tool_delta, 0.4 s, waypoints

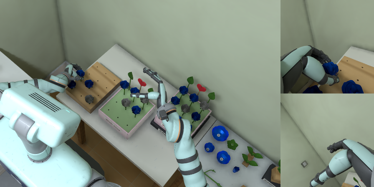R 98 946 561, -90 10 42, 41 -12 90, 81, tips 13 -10 103, 18 89 104, 3 90 105. L -146 1423 881, 60 76 25, 34 5 -94, 38, tips 12 -10 105, 18 -61 106, 3 -59 105. Base. Camera 1537, 9 87 48, 99 -10 0

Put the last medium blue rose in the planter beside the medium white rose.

R500500500500500500500 L512499484500500500484t501494499i499501499m500499500 B500500500
